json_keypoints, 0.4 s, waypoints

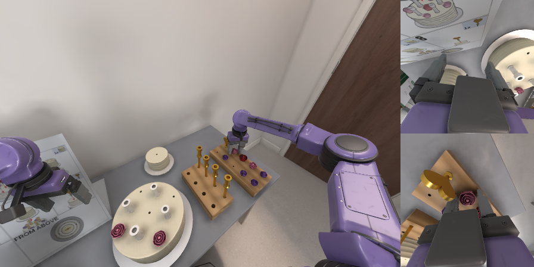R 587 -309 58, 0 0 -100, -10 -100 0, 45. L 400 338 172, 0 0 -100, 0 -100 0, 94. Base. Camera 134 -18 593, 76 -16 -63, -21 -98 0
{"right": {"points": [587.1, -308.7, 177.9, 590.4, -276.0, 57.9, 584.0, -341.1, 57.8]}, "left": {"points": [399.4, 338.4, 291.9, 399.5, 281.4, 171.9, 399.5, 395.4, 172.0]}, "base": [0.0, 0.0, 0.000]}

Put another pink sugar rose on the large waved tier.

{"right": {"points": [587.3, -308.4, 184.7, 590.0, -282.9, 64.7, 584.7, -334.1, 64.7]}, "left": {"points": [399.8, 338.6, 291.7, 399.8, 281.7, 171.7, 399.8, 395.7, 171.7]}, "base": [0.4, 0.0, -0.001]}
